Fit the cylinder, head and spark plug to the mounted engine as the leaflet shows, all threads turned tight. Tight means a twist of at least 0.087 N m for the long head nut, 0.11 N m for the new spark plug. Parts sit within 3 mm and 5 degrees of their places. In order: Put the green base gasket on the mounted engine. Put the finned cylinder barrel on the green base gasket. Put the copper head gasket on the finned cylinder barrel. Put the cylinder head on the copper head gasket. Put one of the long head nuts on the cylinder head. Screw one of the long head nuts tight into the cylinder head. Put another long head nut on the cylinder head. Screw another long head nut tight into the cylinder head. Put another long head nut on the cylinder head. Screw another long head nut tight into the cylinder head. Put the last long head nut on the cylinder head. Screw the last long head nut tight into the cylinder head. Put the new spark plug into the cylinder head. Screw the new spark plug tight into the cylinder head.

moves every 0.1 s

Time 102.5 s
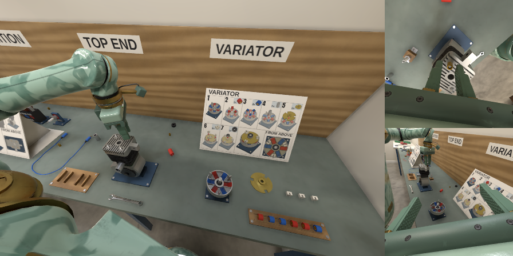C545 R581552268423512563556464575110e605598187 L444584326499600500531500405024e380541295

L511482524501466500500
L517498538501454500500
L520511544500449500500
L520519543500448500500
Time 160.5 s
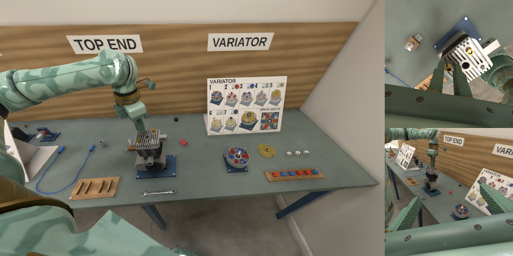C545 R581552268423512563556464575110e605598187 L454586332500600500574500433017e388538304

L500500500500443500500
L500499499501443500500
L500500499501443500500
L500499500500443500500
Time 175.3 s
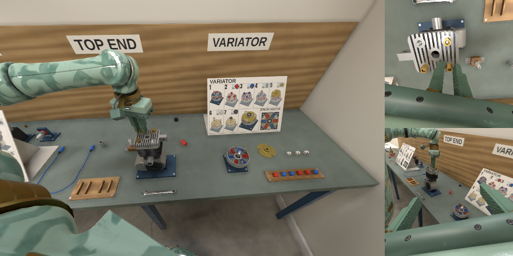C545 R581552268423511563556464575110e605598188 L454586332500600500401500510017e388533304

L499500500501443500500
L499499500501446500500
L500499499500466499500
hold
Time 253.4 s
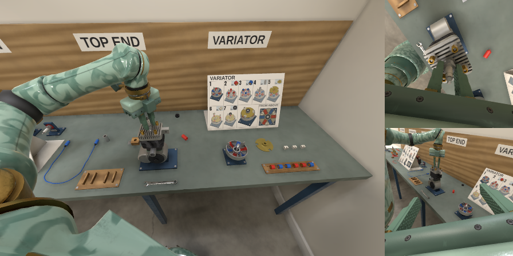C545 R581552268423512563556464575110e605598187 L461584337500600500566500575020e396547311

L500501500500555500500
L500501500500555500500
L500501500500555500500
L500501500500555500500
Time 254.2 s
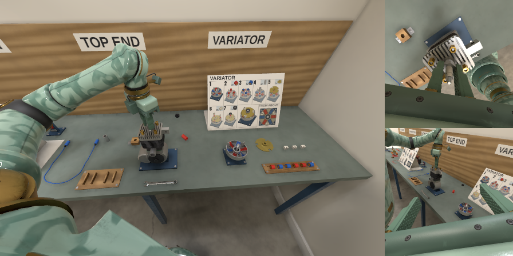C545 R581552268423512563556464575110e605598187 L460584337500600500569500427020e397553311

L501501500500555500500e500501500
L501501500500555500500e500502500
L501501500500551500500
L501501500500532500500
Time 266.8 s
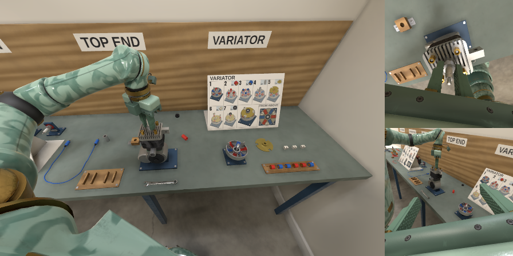C545 R581552268423512563556464575110e605598187 L460585337500600500583500444020e396548311

L500500501500557500500
L500500500500558500500
L501500500501557500500
L501500500500553500500
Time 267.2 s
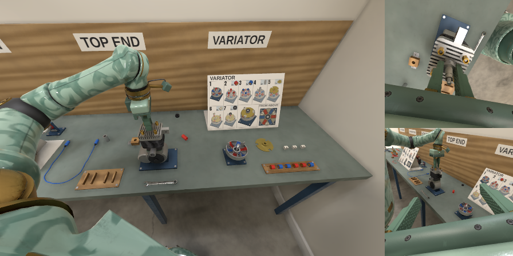C545 R581552268423512563556464575110e605598187 L460585337500600500522500402020e397552311

L501500500500533500500
L501500500501512500500
hold
hold
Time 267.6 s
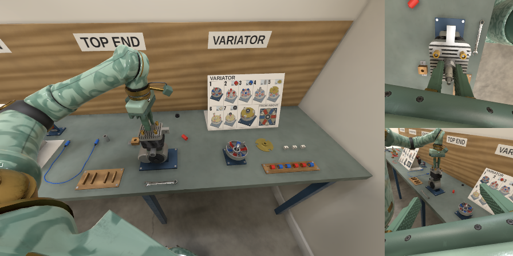C545 R581552268423512563556464575110e605598187 L460585337500600500491500400020e398554311

L501500500500498500510
L501500500500493500509
L500500500501474500500
L500499500501454500500
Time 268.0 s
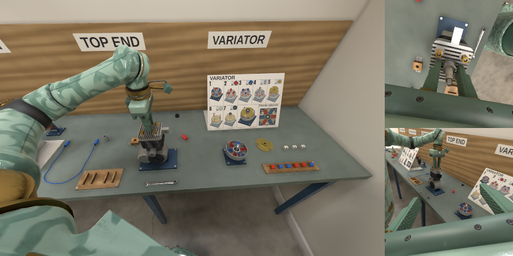C545 R581552268423512563556464575110e605598187 L460585337500600500509500400029e397552311

L500499499500444500500
L500499499500443500500
L500500500500443500500
L500500500500443500500
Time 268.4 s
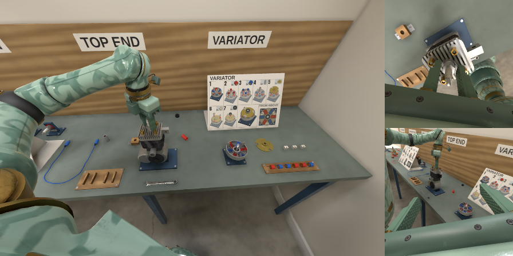C545 R581552268423512563556464575110e605598187 L461585337500600500587500451029e396547311

L500499499500443500500
L500499499501443500500
L499500500501443500500
L499500500500443500500
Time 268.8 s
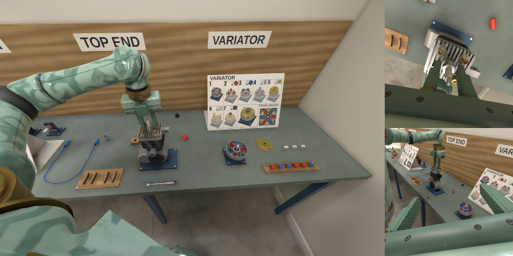C545 R581552268423511563556464575110e605598187 L461585337500600500597500524029e395544311

L500499500500443499500
L500499500500443500500
L500500500500443500500
L500500500500443500500
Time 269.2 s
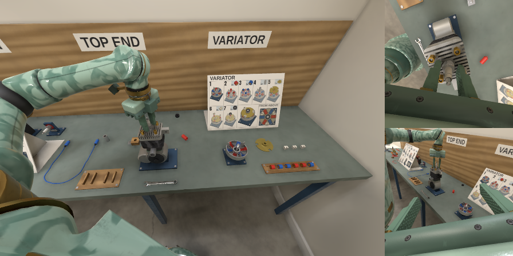C545 R581552268423512563556464575110e605598187 L461585337500600500544500590029e395541311

L500499499500443500500
L499499501501443500500
L499500500500443500500
L499500499500443500500
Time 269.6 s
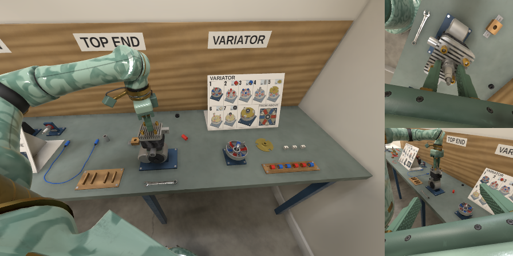C545 R581552268423512563556464575110e605598187 L461585337500600500450500587029e394539310

L500499499500443500500
L500499500500443500500
L500499500500443500500
L500500500500443500500
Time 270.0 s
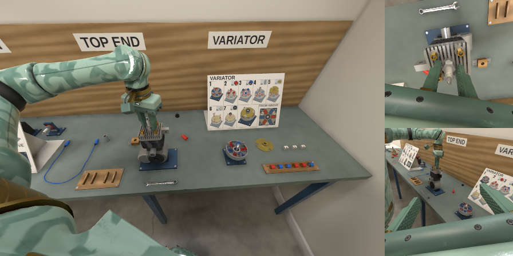C545 R581552268423512563556464575110e605598187 L461585337500600500402500518029e394536310

L500500500500443500500
L500499500501447500500
L500499499501467500500
L500499499500488499500
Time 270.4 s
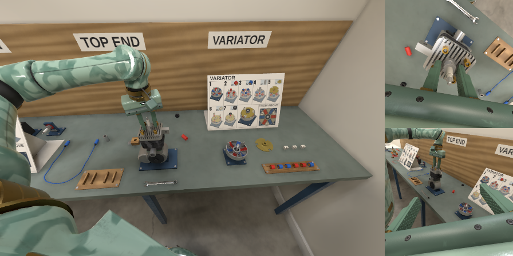C545 R581552268423512563556464575110e605598187 L461585337500600500410500457029e394535310

hold
L499500500
L499500500500501500471
hold
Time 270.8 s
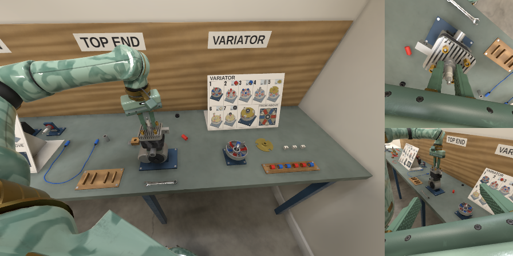C545 R581552268423512563556464575110e605598187 L461585337501600500410500457020e394535310

L500500499500505501500
L500500499500525500500
L500500499500546500500
L500500499500556500500
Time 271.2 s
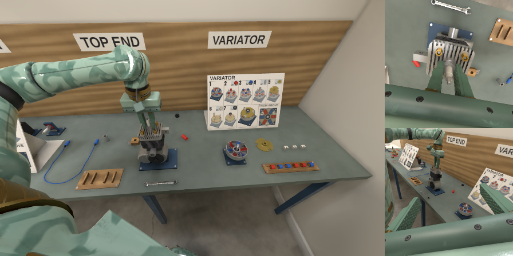C545 R581552268423512563556464575110e605598187 L461585337500600500400500503020e394536310

L500500499500557500500
L500500499500557501500
L500500499500557500500
L499500499500557500500
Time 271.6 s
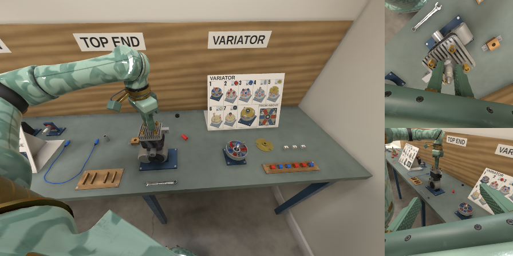C545 R581552268423512563556464575110e605598187 L461585337501600500438500578020e394538310

L499500499500558501500
L499500500500558501500
L499500500500557500500
L499500500500557500500
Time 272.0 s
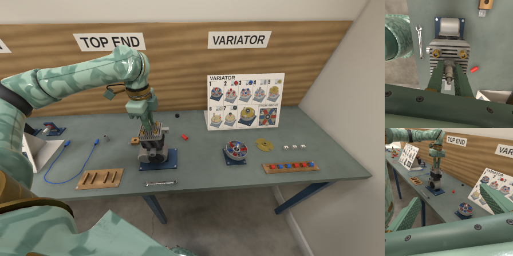C545 R581552268423511563556464575110e605598187 L461585337501600500520500598020e394541311

L499500500500557501500
L499500500500557500500
L499500500500557500500
L500500501500557500500
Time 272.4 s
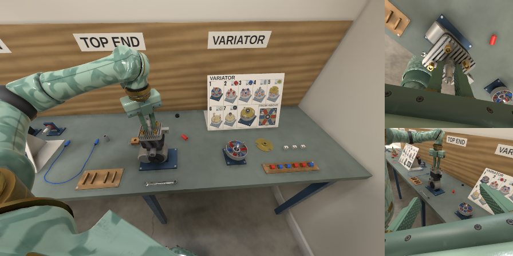C545 R581552268423511563556464575110e605598187 L460585337500600499588500548020e395544311

L500500501500558500500
L500500501501557500500
L500500501501557500500
L500500501500557500500
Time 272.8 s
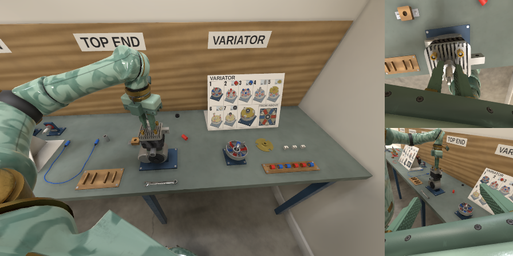C545 R581552268423512563556464575110e605598187 L460585337500600500597500474020e395547311

L500500501500557500500
L501500501501557500500
L501500501501558500500
L501500501500558500500
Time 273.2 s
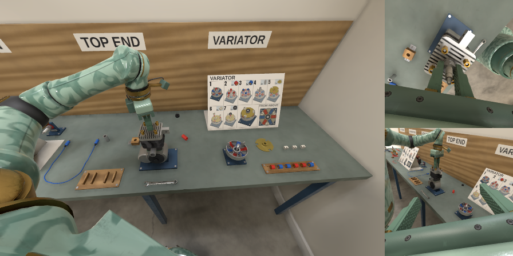C545 R581552268423512563556464575110e605598187 L460585337500600500532500405020e397551311

L501500500500553500500
L501500500500533499500
hold
hold
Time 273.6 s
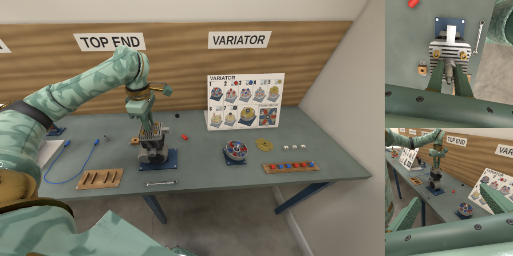C545 R581552268423512563556464575110e605598187 L460585337500600500492500400020e397553311

L501500500500500500500
hold
hold
L501500500500499500510
L501500500500494499509
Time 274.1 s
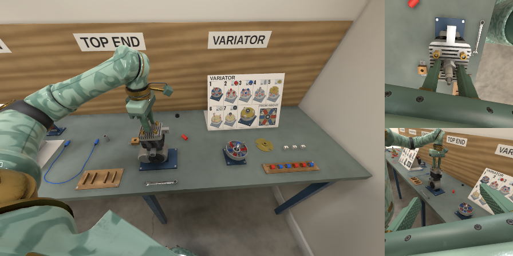C545 R581552268423512563556464575110e605598187 L461585337500600500493500400029e397553311

L501500500500475500500
L500499499500455500500
L500499499501447500500
L500500500500446500500
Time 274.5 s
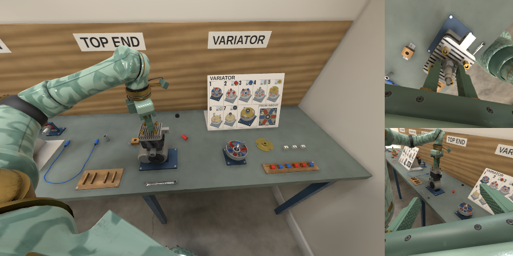C545 R581552268423512563556464575110e605598187 L461585337500600500556500417029e397550311

L499500500500445500500
L500499500500445500500
L500499499500445500500
L500499500500445500500
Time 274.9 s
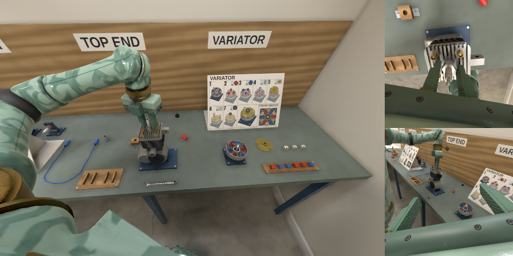C545 R581552268423512563556464575110e605598187 L461585337500600500599500486029e395546311

L500499500501446500500
L500500500500446500500
L500500499500445500500
L499499500500445500500
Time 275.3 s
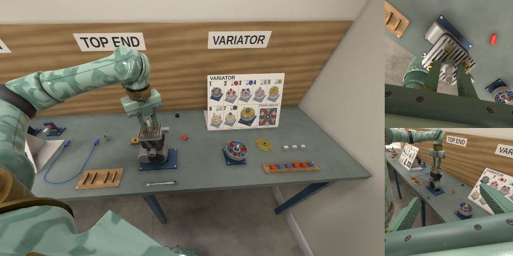C545 R581552268423511563556464575110e605598187 L461586337500600500577500564029e395543311

L499499500500445500500
L500500500500446500500
L500500500500446500500
L500499500500445500500
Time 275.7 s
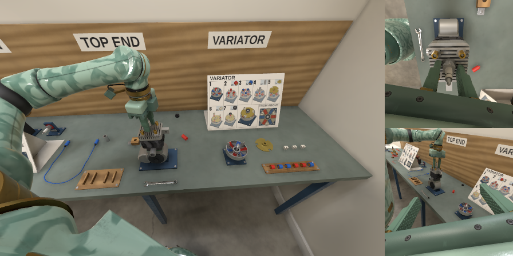C545 R581552268423511563556464575110e605598187 L461586337500600500515500599029e394540311

L500499500500445500500
L499500500500445500500
L499500499500445500500
L500499499500449500500
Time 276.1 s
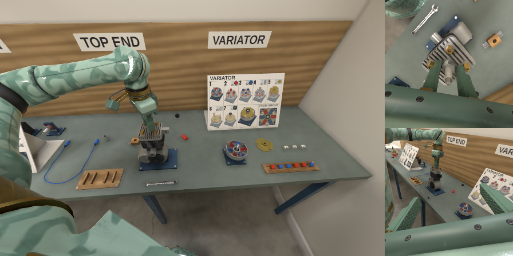C545 R581552268423512563556464575110e605598187 L460586337500600500429500571029e394538310

L500499500500469500500
L500500500500489500500
hold
hold
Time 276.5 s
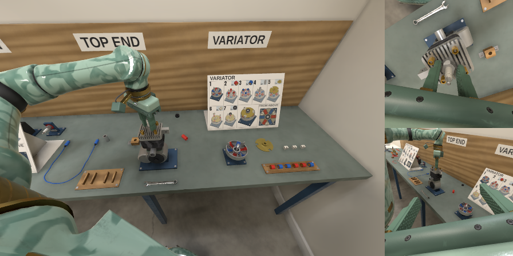C545 R581552268423512563556464575110e605598187 L461586337500600500417500556029e394537310

L500499499500501500471
L500499499500506500500
L500499500500526500500
L500500500500547500500
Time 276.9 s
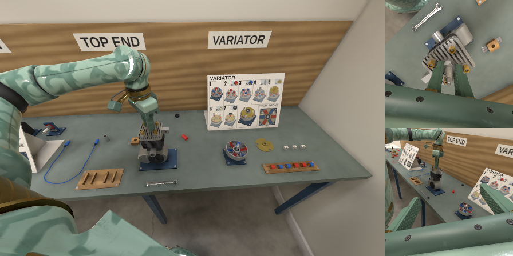C545 R581552268423512563556464575110e605598187 L461586337500600500436500576020e394538310

L500500500500556500500
L500500500500558500500
L500500500500558500500
L500500500500558500500
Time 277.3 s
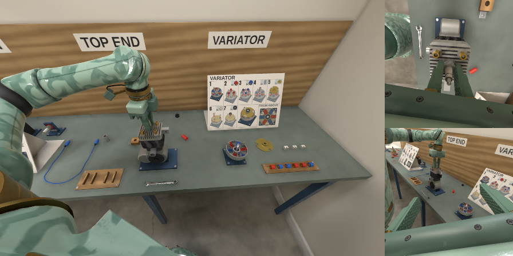C545 R581552268423512563556464575110e605598187 L461586337500600500507500600020e394540311

L500500500500559500500
L500500500500559500500
L500500500500558500500
L500500500500558500500
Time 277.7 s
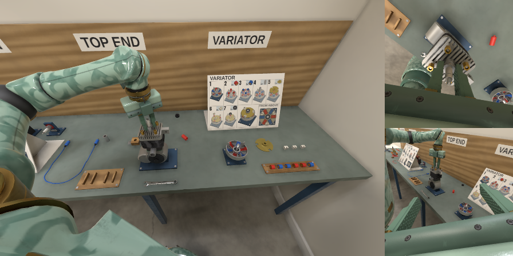C545 R581552268423512563556464575110e605598187 L461586337500600500588500548020e395543311

L500500500500558500500
L500500500500558500500
L500500500500558500500
L500500500500558500500
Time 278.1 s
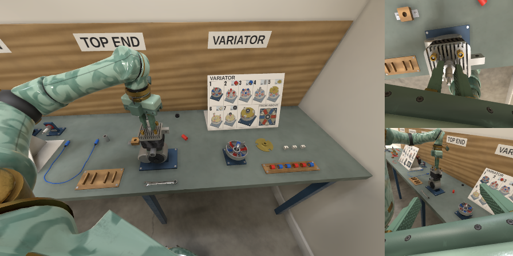C545 R581552268423512563556464575110e605598187 L460586337500600500593500463020e395546311

L501500500500558500500
L501500500500557500500
L501500500500549500500
L501500500500540500500
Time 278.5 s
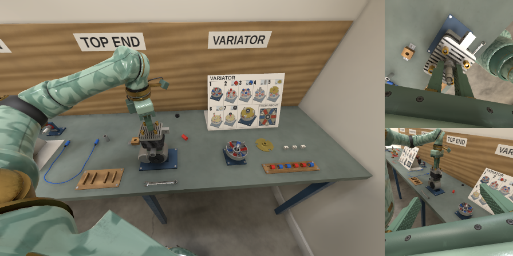C545 R581552268423512563556464575110e605598187 L461586337500600500539500408020e396550311

L501500500500530500500
L501500500500522500500
L501500500500516500500
L501500500500511500500
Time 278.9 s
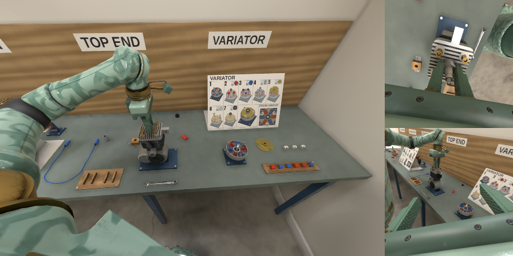C545 R581552268423512563556464575110e605598187 L461586337500600500509500400020e397552311

L501500500500506500500
hold
hold
L501500500500500500510
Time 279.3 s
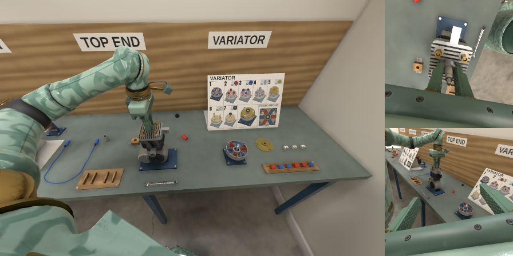C545 R581552268423512563556464575110e605598187 L461586337500600500506500400022e397552311

L501500500500500500509
hold
hold
hold
hold
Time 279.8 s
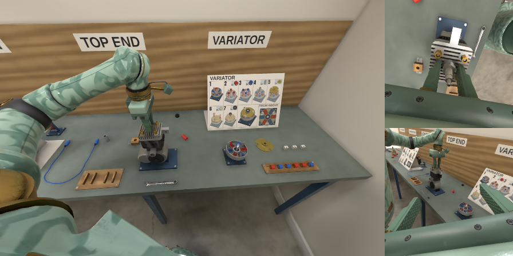C545 R581552268423512563556464575110e605598187 L461586337500600500506500400029e397552311

L499485500
L499471499
L499466496e501475504
L498468490e496472500
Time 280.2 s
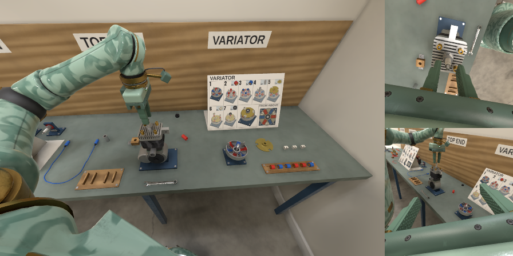C545 R581552268423511563556464575110e605598187 L461576336500600500506500400029e397546312

L496475479e492475495
L494483469e488480490
L493487464500501500500e487484488
L493490463
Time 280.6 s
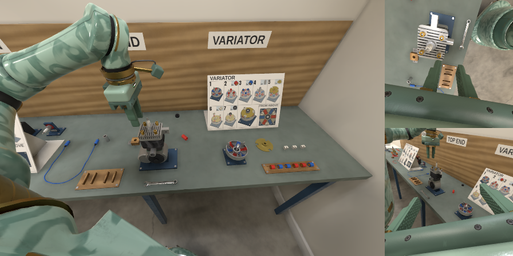C545 R581552268423511563556464575110e605598187 L458567324500600500505500400029e392536309

L493492466
L494493471
L497496482
L499499493
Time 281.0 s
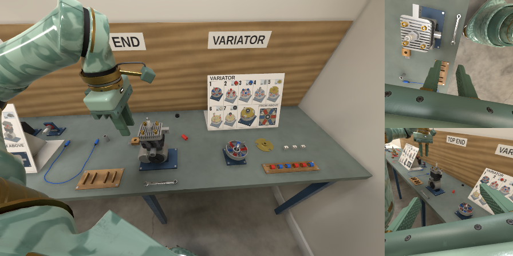C545 R581552268423511563556464575110e605598187 L456564312500600500505500400029e389534305

hold
hold
hold
hold
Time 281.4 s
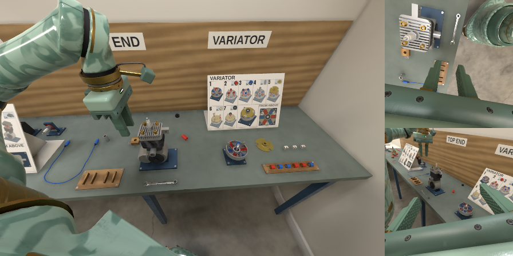C545 R581552268423512563556464575110e605598187 L456564312500600500505500400029e389534305

hold
hold
hold
hold
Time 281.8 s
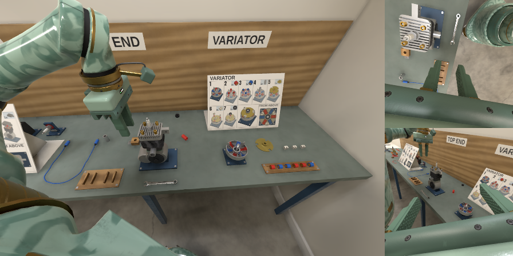C545 R581552268423512563556464575110e605598187 L456564312500600500505500400029e389534305

done
